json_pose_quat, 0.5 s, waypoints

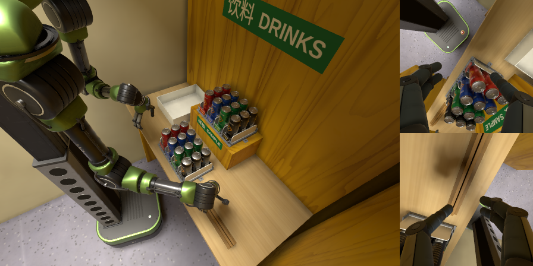R 474 -379 130, 0 -1 -100, -71 -70 1, 49, tips 0 -33 145, 12 32 146, -12 33 146. L 269 91 236, 0 0 -100, 73 68 0, 89, tips 0 54 145, 12 -53 147, -12 -53 147. Base. Camera 293 -662 1010, 23 60 -77, 96 -29 6
{"right": {"position": [0.474, -0.379, 0.130], "rotation": [0.003, 0.923, -0.384, -0.001], "gripper": 0.049, "thumb": [0.000, -0.033, 0.145], "index": [0.012, 0.032, 0.146], "middle": [-0.012, 0.033, 0.146]}, "left": {"position": [0.269, 0.091, 0.236], "rotation": [0.002, 0.400, 0.917, -0.001], "gripper": 0.089, "thumb": [0.000, 0.054, 0.145], "index": [0.012, -0.053, 0.147], "middle": [-0.012, -0.053, 0.147]}, "base": [0.000, 0.000, 0.000]}

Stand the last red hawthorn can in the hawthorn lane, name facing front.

{"right": {"position": [0.475, -0.377, 0.131], "rotation": [0.005, 0.923, -0.384, -0.001], "thumb": [0.000, -0.034, 0.145], "index": [0.012, 0.033, 0.146]}, "left": {"position": [0.270, 0.093, 0.236], "rotation": [0.001, 0.399, 0.917, -0.004], "middle": [-0.012, -0.053, 0.146]}, "base": [-0.027, -0.050, 0.002]}
